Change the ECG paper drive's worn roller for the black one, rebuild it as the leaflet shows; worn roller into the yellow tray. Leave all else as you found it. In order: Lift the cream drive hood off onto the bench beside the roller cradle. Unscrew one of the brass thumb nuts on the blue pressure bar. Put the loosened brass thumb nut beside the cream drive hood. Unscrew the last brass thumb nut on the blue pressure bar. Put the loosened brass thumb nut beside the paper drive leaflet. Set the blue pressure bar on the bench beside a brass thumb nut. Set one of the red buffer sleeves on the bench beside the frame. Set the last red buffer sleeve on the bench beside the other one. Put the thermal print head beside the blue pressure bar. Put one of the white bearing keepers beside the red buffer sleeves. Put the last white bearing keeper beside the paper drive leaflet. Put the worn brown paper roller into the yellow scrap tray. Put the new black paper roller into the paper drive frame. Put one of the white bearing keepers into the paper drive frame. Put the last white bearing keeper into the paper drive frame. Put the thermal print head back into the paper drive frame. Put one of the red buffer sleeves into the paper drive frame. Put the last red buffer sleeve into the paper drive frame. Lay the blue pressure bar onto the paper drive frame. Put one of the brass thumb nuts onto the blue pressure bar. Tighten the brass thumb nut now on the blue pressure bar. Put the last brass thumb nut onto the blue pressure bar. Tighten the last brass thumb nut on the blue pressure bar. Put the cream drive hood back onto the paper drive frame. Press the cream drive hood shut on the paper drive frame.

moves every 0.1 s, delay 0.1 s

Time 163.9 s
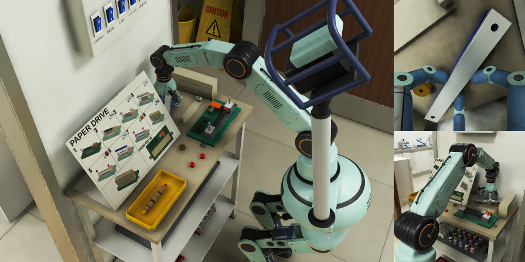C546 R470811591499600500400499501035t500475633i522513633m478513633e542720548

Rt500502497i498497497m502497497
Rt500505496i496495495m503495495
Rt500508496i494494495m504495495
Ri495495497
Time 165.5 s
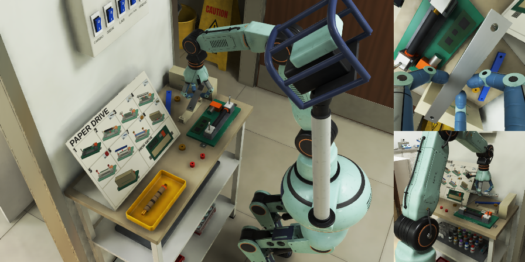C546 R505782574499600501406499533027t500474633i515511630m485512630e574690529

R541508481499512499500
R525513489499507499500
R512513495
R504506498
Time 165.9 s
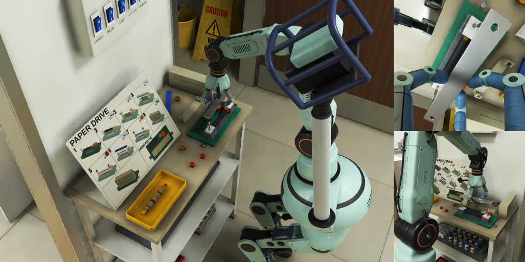C546 R523785566499600501413499549027t500474633i515511630m485511630e588685521

R501502499
hold
R500500500
R500499500500501500500
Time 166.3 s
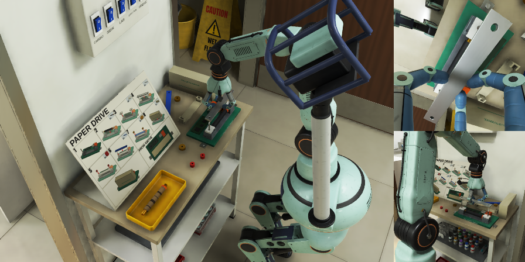C546 R524787565500600500413500549027t500474633i515511630m485511630e588685521

hold
hold
R500500500499500499500
R500501500498499498500
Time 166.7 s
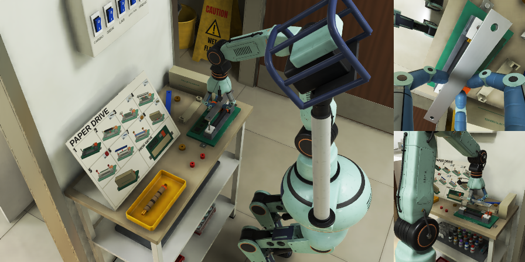C546 R524787565500600500414500550027t500474633i515511630m485511630e588685521

R500501500498499497500
R500501500498500497500
R500501500498500497500
R500501500498500497500
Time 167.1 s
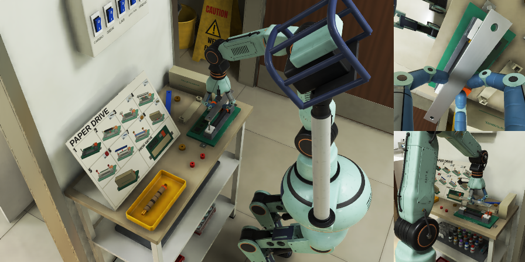C546 R524788565504600497413504550027t500474633i515511630m485511630e585686522

R500503500
R501505500499500499500
R501506500
R500507500
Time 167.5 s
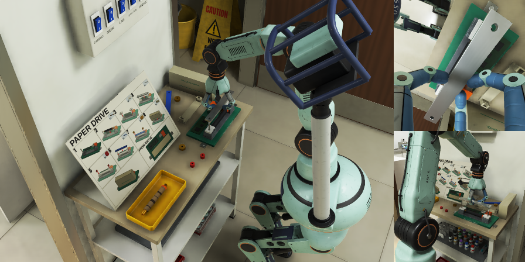C546 R524789565506600495413508549027t500474633i515511630m485511630e583687524

R500508500
R500509500
R500510500
R500510500
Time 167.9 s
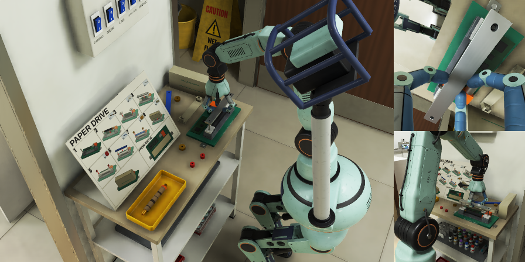C546 R524793565507600495413508549027t500474633i515511630m485511630e582687525

R500506500
hold
R500500500
hold
R500501500
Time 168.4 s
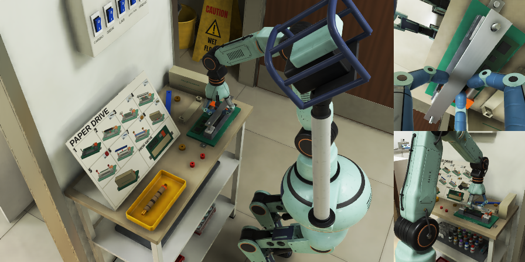C546 R524796565507600495413508549027t500474633i515511630m485511630e581688526

R500509500
R500517500500499499500
R500517500
R500511500
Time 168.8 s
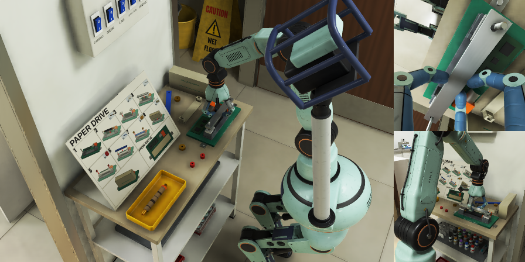C546 R524800565507600495413509549027t500474633i515511630m485511630e578689527

R500505500
hold
hold
R500500500t500505497i499497499m501497499
Rt500502499i503499501m496499501
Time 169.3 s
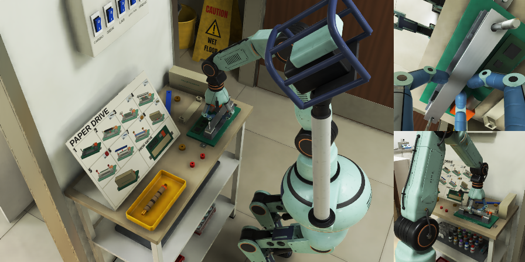C546 R524803565508600495413509549027t500474633i515512630m485512630e577689528

Rt500497499i509502502m491502502
R500499500t500496500i510503503m490503503
R500498499502500504500i510503502m491503502
R501495499505500507500t500498500
R501485498504500506500i502501500m498501500
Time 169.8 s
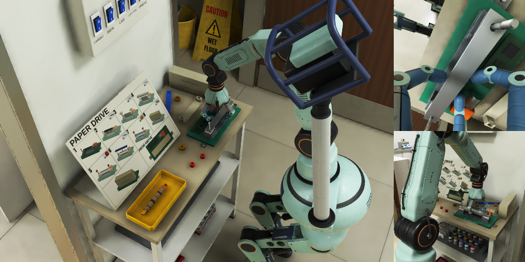C546 R524802565505600496413506549042t500470633i525514632m475514632e578689527

R498475495i499500500
R491470481m501500500
R484471465t500501500
R479479454500499500500
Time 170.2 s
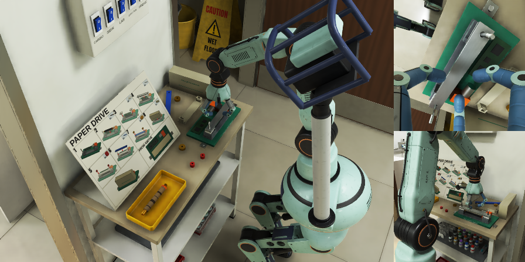C546 R522793561500600500413500549045t500469632i526515633m474515633e586686522

R475488447500499500500
R475498446
R474504445499499500500
R475511445
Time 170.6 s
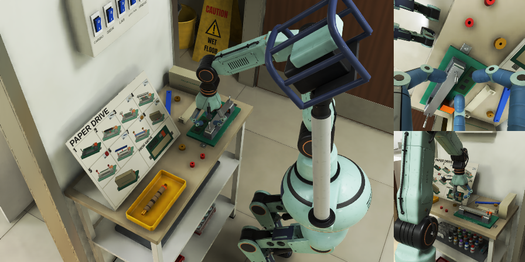C546 R512787539500600501412499548044t500470632i526515633m474515633e587685520

R476517447
R479525454
R483531462499499500500
R489530476
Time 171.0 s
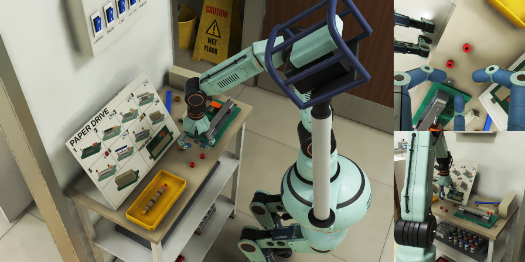C546 R502794517500600501412500547044t500470632i526515633m474515633e577688519

R495524489
R499514497
hold
hold
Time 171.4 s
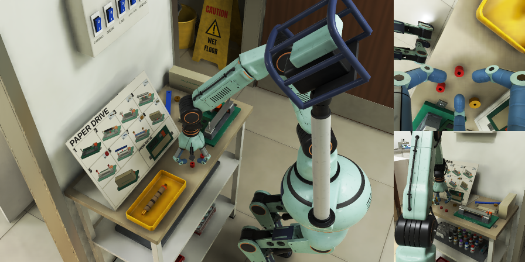C546 R498804510501600501412500547044t500470632i526515633m474515633e569691517

hold
R500507500t500506500i496498500m504497500
R501514500500500501500
R501517500i496498500m504497500
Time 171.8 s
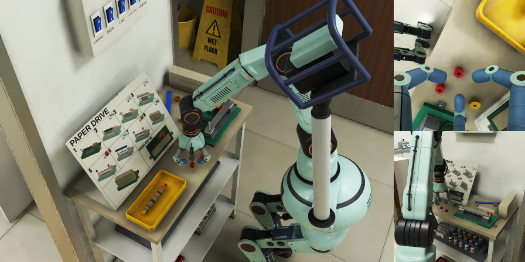C546 R498805510500600500412500547042t500472632i525514633m475515633e568691517

R500515500t500500499i498499499m502499499
R500512500t500504498i492495496m508496496
R500509500t500500499i497498499m503498499
R500505500t500505498i491495496m509495496
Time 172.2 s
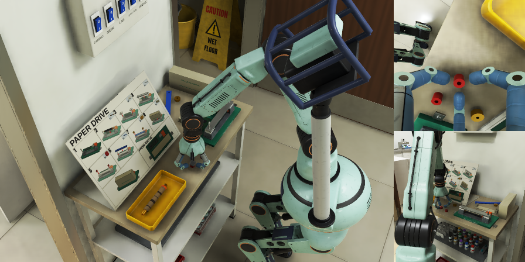C546 R498811510500600500412499547031t500477631i520512631m480511631e565693517

Rt500499502i503502502m497502502
hold
Ri505503503
Rt500506500i496497501m504498501
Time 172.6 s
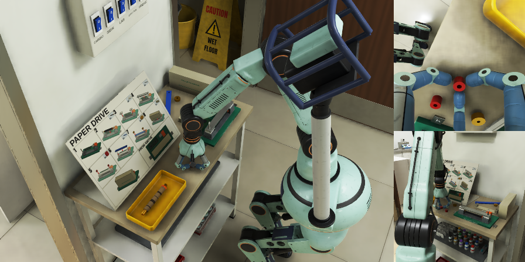C546 R498813510499600500412499547027t500478632i518511631m482510631e564693517

Rt500512500i490494501m510494501
Rt500511500i490494500
Rt500502499i498499498m502499498
Rt500502497i496498495m504498495
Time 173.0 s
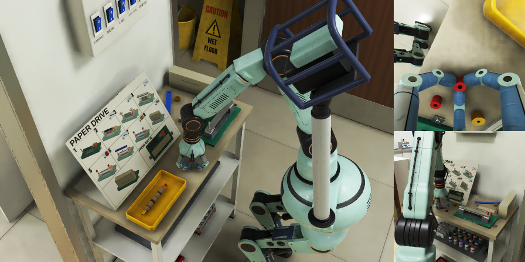C546 R498813510499600500412499547014t500486633i513507634m487508634e564693517

Rt500504495i493496493m507496493
R500499500t500504497m506496496
R500492500i494497496
R501483501
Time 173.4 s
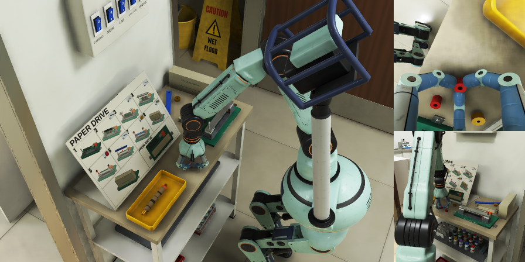C546 R498813510499600500412499547013t500487631i513507631m487507631e564693517

R503471507500500499500
R507462515m506497496
R512459526
R516462535
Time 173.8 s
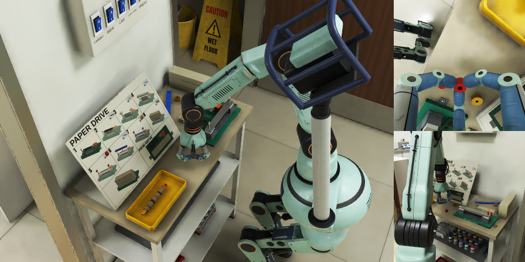C546 R500800514500600500412500547013t500487631i513507631m487507631e573690518

R519468543
R520475547
R521484547
R519494542
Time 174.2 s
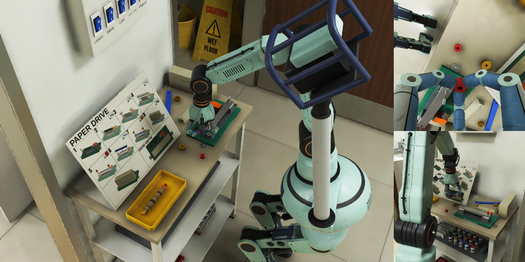C546 R508786531499600500412500547013t500487631i513507631m487507631e586686520

R512503529
R507508516
R503508507
R501504503
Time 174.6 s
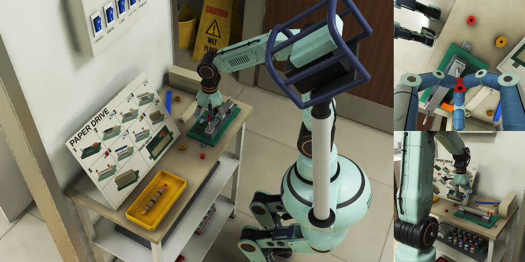C546 R514786545500600500412500547013t500487631i513507631m487507631e589685520

hold
hold
R500501500
hold
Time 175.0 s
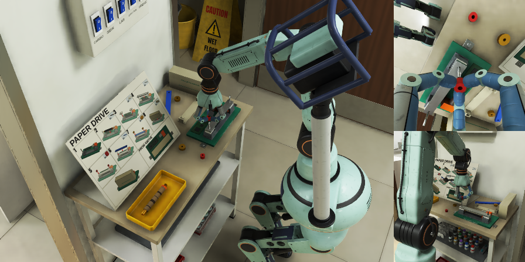C546 R515787545500600500412500547013t500487631i513507631m487507631e588685520

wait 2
R501501500
R501502500
R501504501
R501506501
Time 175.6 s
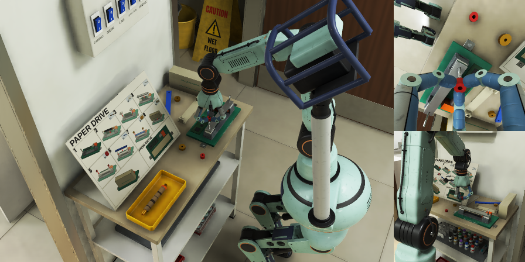C546 R515787545500600500412500547013t500487631i513507631m487507631e588685520

R500508500
R500509500
R500511500
R500512500i495496497m507498496
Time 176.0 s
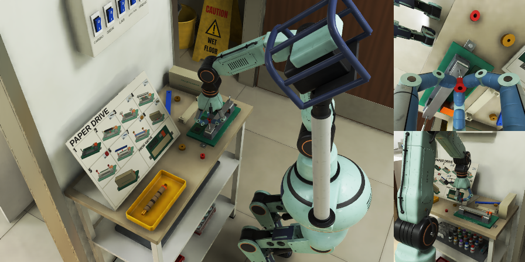C546 R515791546500600500412500547013t500487631i513507631m487507631e586685520

R500508500
hold
hold
hold
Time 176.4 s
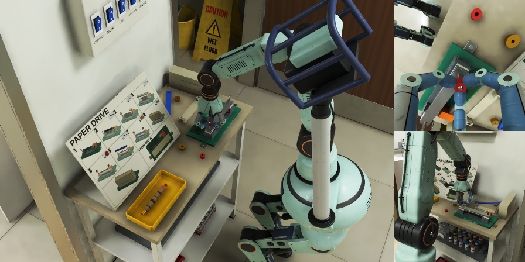C546 R515794546500600500412500547013t500487631i514507632m488508631e585686521

R500506500
R500513500i493498496m505497497
R500513500
R500508500
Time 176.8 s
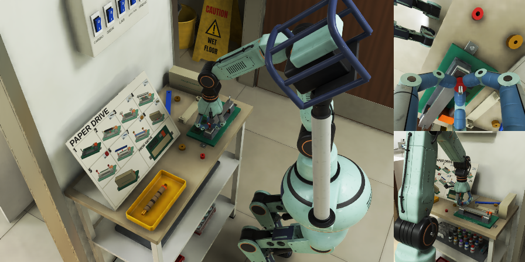C546 R515797546500600500412500547013t500487631i514507632m488508631e583686521

hold
R500501500
hold
hold
